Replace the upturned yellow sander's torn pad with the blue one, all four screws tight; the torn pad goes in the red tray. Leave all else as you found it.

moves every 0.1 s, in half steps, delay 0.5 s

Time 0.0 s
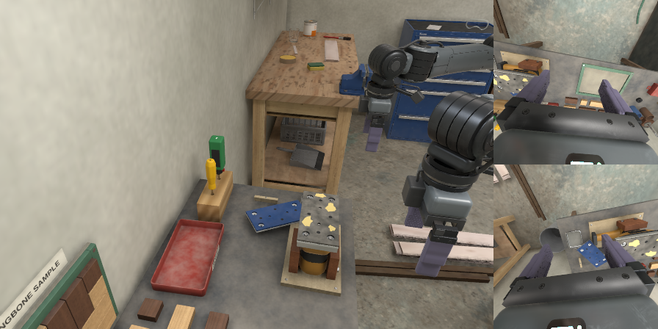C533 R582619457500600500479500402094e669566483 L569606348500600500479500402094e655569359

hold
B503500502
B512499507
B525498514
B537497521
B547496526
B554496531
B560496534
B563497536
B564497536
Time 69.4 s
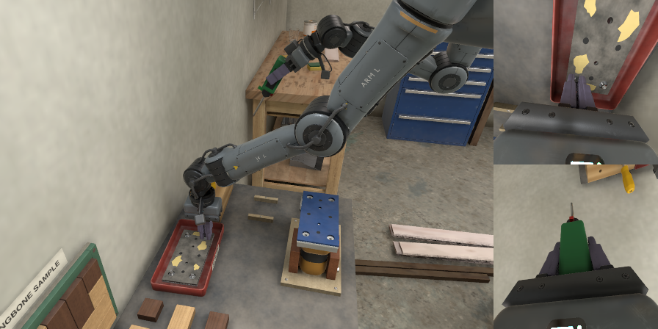C533 R516592507428566520474500404046e642583496 L469683430500600500401500514008e537578397

L576424497
L581432497
L588442496
L596452494
L600460494
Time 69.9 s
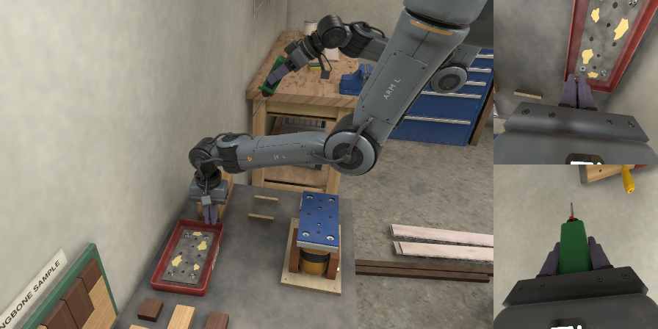C533 R516592507428566520474500404046e642583495 L476667430500600500401500514008e552584390

L602468495
L605472494
L603474493e526484425
L603472493e513480423
L602472495
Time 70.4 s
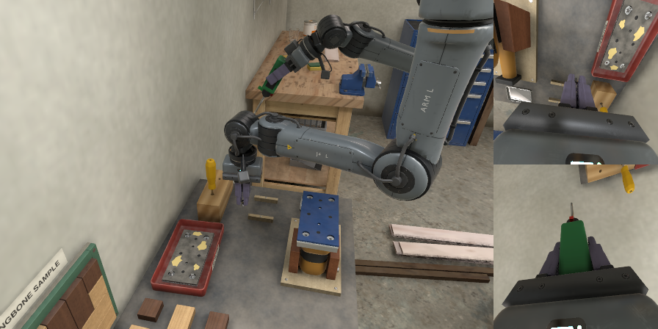C533 R516592507428566520474500404046e642583495 L499649429500600500401500514008e571587375

L602474495
L599474496
L590478496
L565492496
L539504498
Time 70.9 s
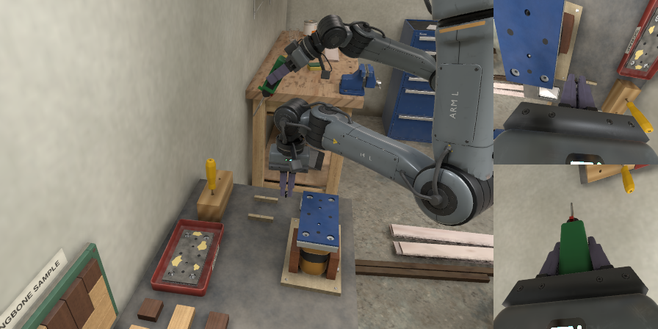C533 R516592507428566520474500404046e642583496 L527640427500600500401500514008e581583355

L517508502
L504504502
hold
hold
hold
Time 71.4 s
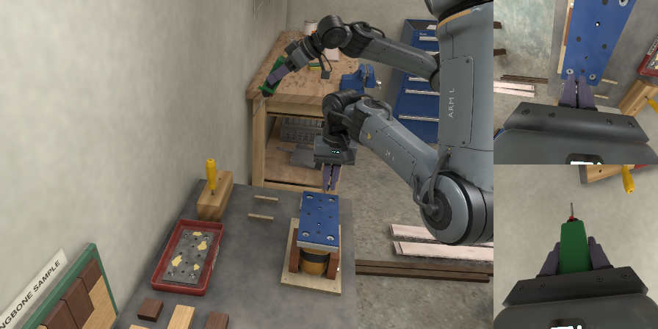C533 R516592507428566520474500404046e642583496 L552635425500600500401500514008e573577339

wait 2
L498514499
L497528501
L502528501
L500522500
L497516501
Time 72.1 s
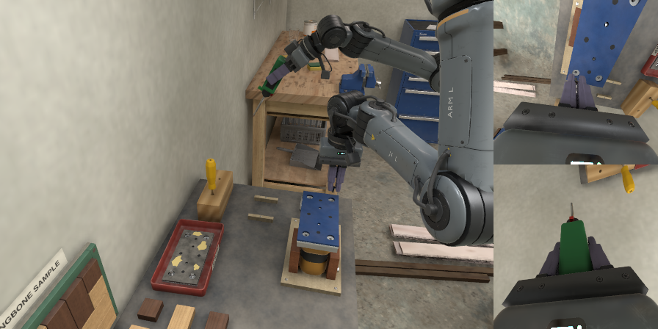C533 R516592507428566520474500404046e642583496 L554636426500600500401500514008e573577338

L499512502
L500508500
L500508500
hold
hold
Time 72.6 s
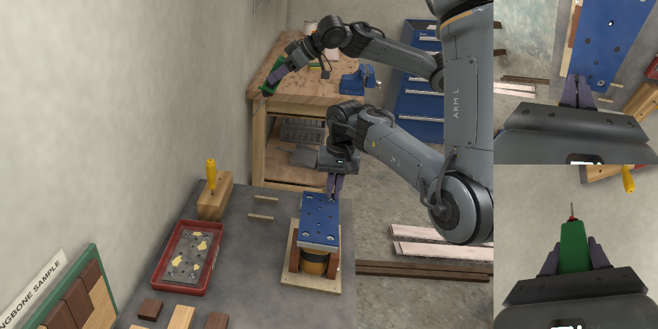C533 R516592507428566520474500404046e642583496 L554642426500600500401500514008e577578340

hold
L498500499500500500514
hold
L500500500
hold
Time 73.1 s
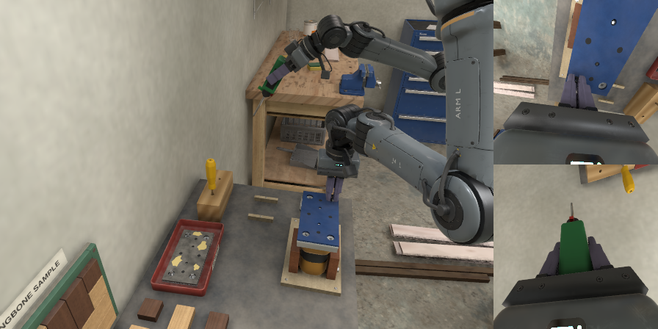C533 R516592507428566520474500404046e642583496 L554644426500600500401500514008e578578340

hold
hold
L500498500
L500486500
L496472500
L475472500500496500500
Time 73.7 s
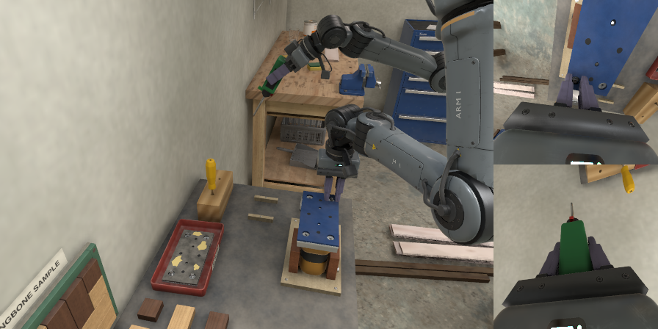C533 R516592507428566520474500404046e642583496 L554644426500600500401500514022e578578340

L451480499500490500500
L424492498500484500500
L405502495500480500500
L398512492500478500500
L397518489499476502500
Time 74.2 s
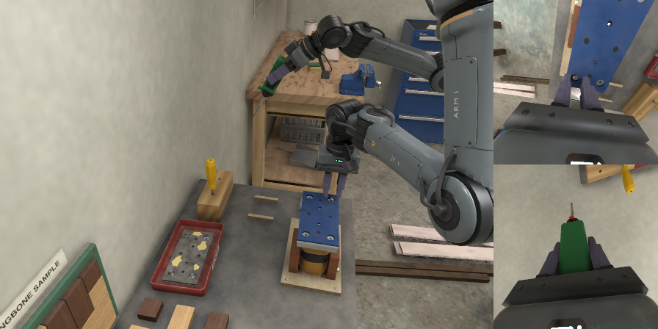C533 R516592507428566520474500404046e642583496 L553640425500600500401500514022e576578339

L401524482499476502500
L402530476499476502500
L409538470500478500500
L412542465499478502500
L414546462499478502500
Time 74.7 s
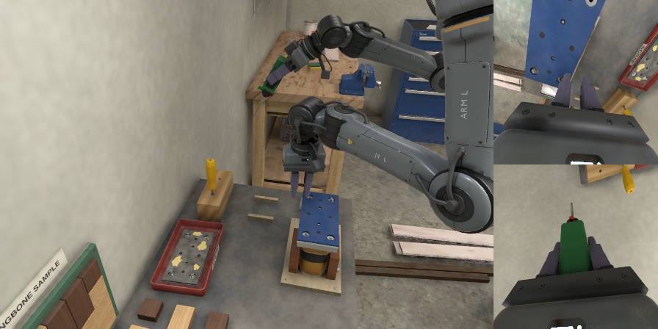C533 R516592507428566520474500404046e642583496 L527640424501600500400501495022e583582354

L415548460499478502500
L417548461499478502500
L417546461499478502500
L415546460499478502500
L415548460499478502500
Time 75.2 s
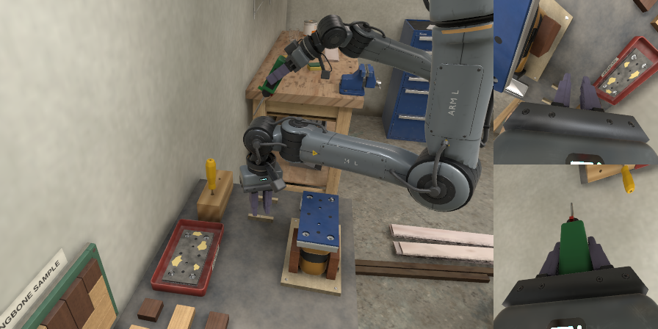C533 R516592507428566520474500404046e642583496 L502651415501600500404501473022e580586372

L416548458499478502500e421492538
L421546461502478501500
L434542467500480500500
L446538474499486502500
L469536486499492502500
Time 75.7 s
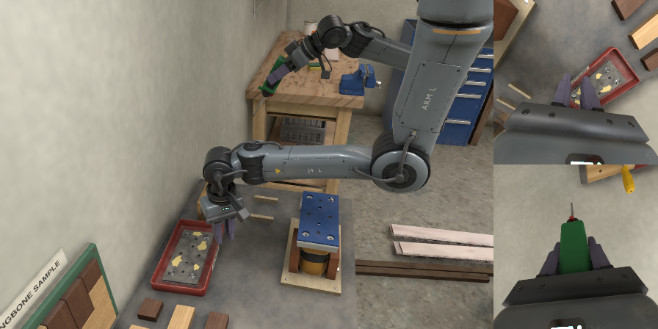C533 R516592507428566520474500404046e642583496 L480664404501600500411500454022e564586384

L489534494
L500520500
L500506500
hold
hold
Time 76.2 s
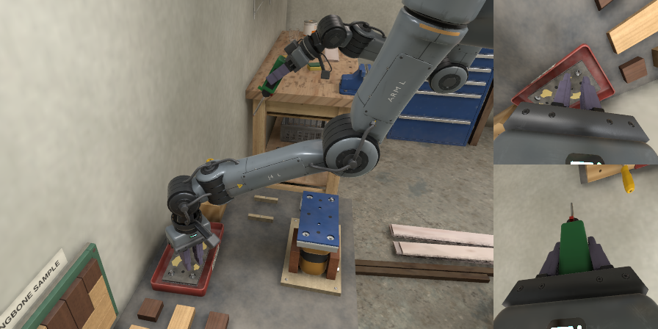C533 R516592507428566520474500404046e642583496 L464676396500600500420501441022e544582389

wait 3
L502514501
L502526501
L499526502
L497516501
L500508500
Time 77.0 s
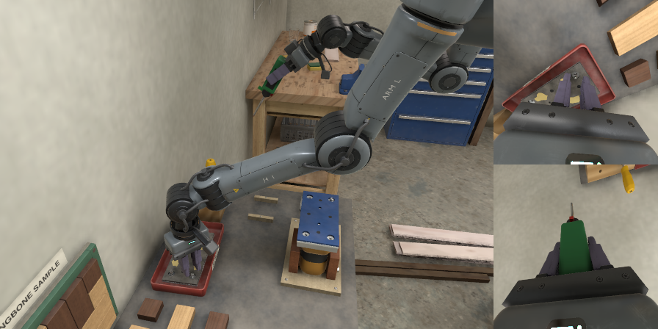C533 R516592507428566520474500404046e642583496 L464679396500600500420500441022e543582389

hold
hold
L499500502499502502478
hold
L500500500500500500500
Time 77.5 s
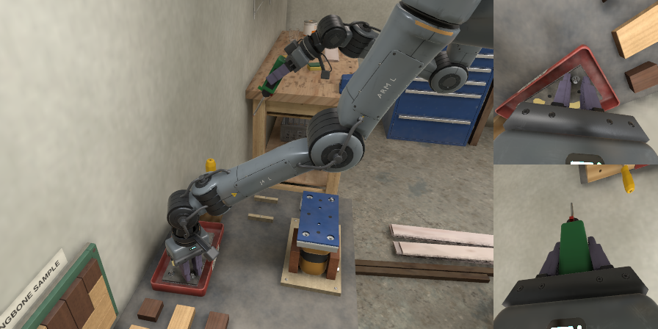C533 R516592507428566520474500404046e642583496 L464684396500600500420500441022e539580389

hold
hold
hold
hold
hold
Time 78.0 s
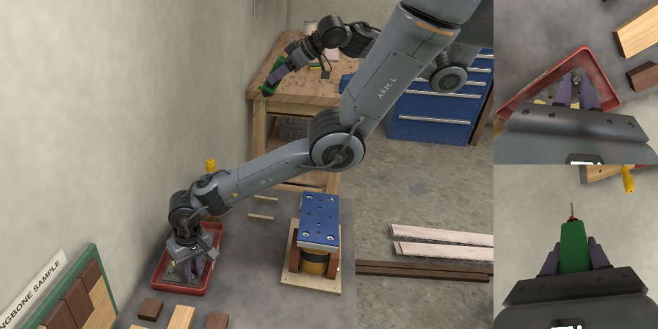C533 R516592507428566520474500404046e642583496 L464684396500600500419500441009e540580389

L500488500
L500474500
L502460501
L505448507
L521438520
L538430536
L547426543
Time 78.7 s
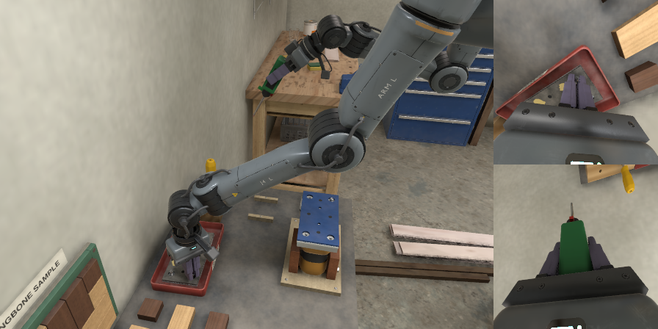C533 R516592507428566520474500404046e642583496 L464682396500600500419500441008e542581389

L549424544
L557426537
L570432530
L581442518
L588450504
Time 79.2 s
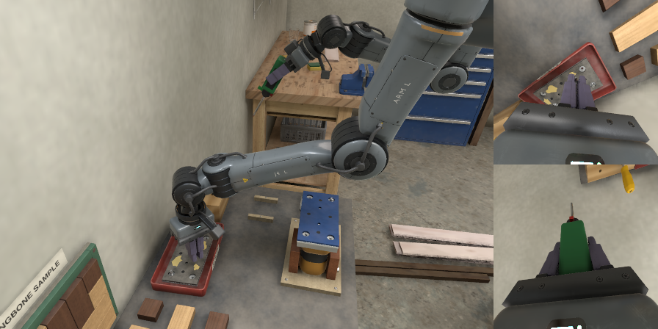C533 R516592507428566520474500404046e642583496 L470666401499600500419499441008e556585387

L592462488
L596472476
L597478470
L595480469e568476434
L595480469e566470435
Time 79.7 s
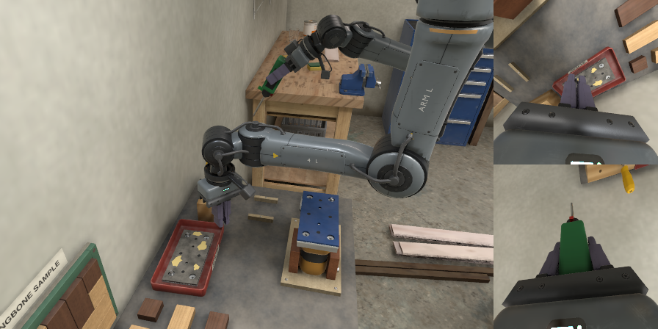C533 R516592507428566520474500404046e642583495 L488647409499600500419499441008e571587374

L595480469e568462434
L596480467e567456436
L595482469e567448438
L591482469e564444443
L583486471e557444451
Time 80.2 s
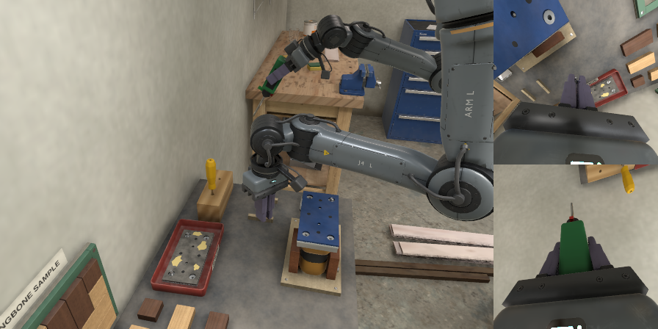C533 R516592507428566520474500404046e642583495 L512640403499600500419500441008e587583359

L560498480e548460478
L534508491
L513508498
hold
hold
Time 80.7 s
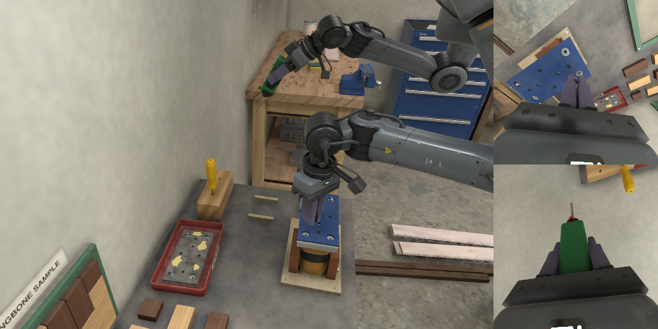C533 R516592507428566520474500404046e642583496 L540634394500600500419500441008e609567339

hold
hold
hold
hold
hold
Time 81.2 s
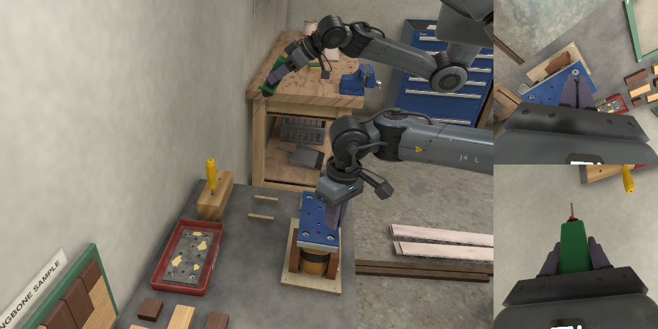C533 R516592507428566520474500404046e642583496 L547635391500600500419500441008e613564339

Le512496507
hold
L502504501
L502516501
L502528501
L501528503
L498522499
L498514499
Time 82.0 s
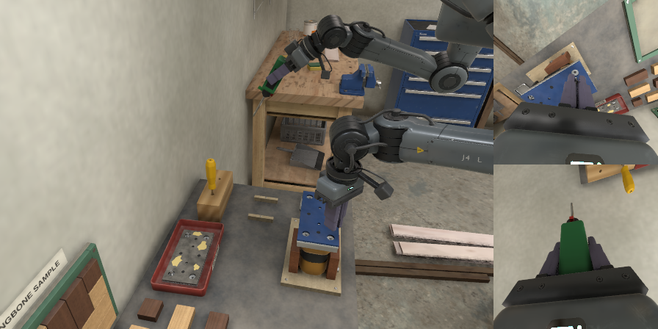C533 R516592507428566520474500404046e642583496 L547636391500600500419500441008e615563340

L500510500
L500508500e509498509
L500508500e509498509
Le504498505
hold
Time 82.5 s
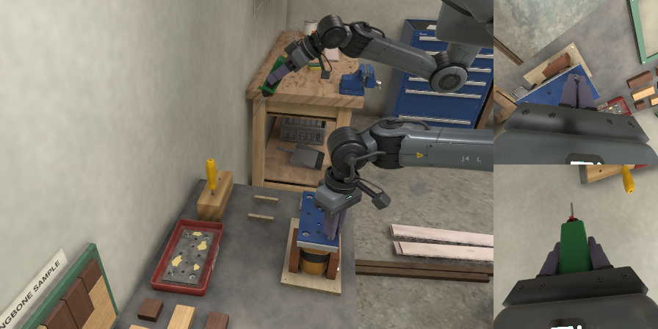C533 R516592507428566520474500404046e642583496 L547642391500600500419500441008e620564349

hold
L500500500500500500514
hold
hold
hold
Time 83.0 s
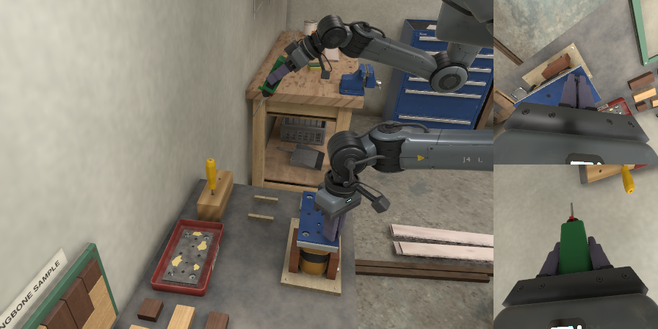C533 R516592507428566520474500404046e642583496 L547644391500600500419500441008e622564351

hold
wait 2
L500490500
L499476502
L486474506502496501500
L468480515503490504500
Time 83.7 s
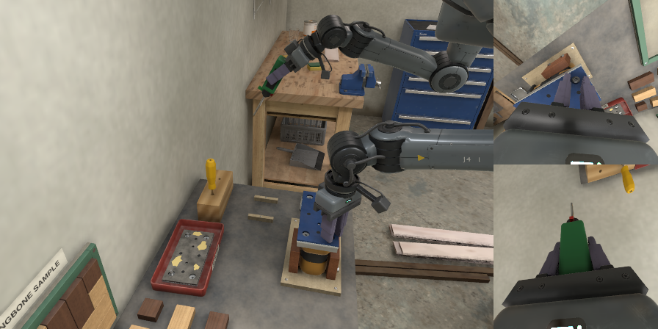C533 R516592507428566520474500404046e642583496 L547644391500600500419500441022e622563351

L447496533505484507500
L424512541507480508500
L410516543506478510500
L404508537508476511500
L401500525507476513500
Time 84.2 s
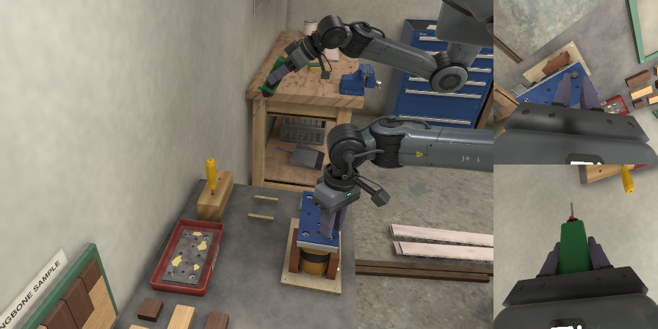C533 R516592507428566520474500404046e642583496 L544639393498600501421499438022e617565346

L403494521508476511500
L399486512505476512500
L400482510507476513500
L401478504507476513500
L403474503508476511500
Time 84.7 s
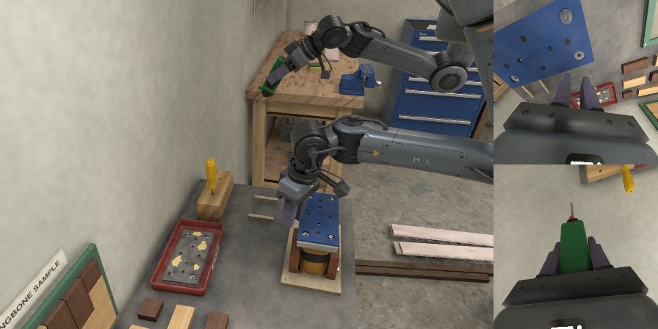C533 R516592507428566520474500404046e642583496 L520641403488599506436497423022e606577363

L402468494508476511500
L406462485508476511500
L414458482505476512500
L421456479505478512500
L435464482504482509500
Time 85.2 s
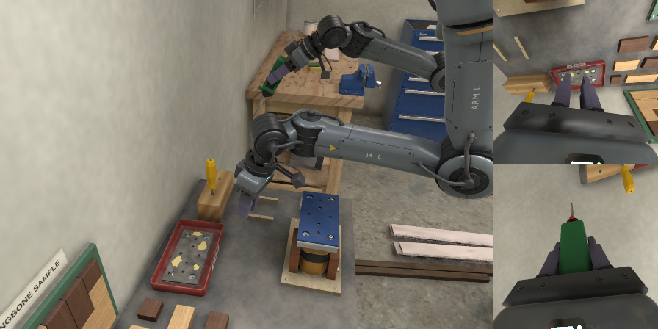C533 R516592507428566520474500404046e642583496 L495637405477597509454497411022e593583374

L455476487503488506500
L475486491503494504500
hold
hold
hold
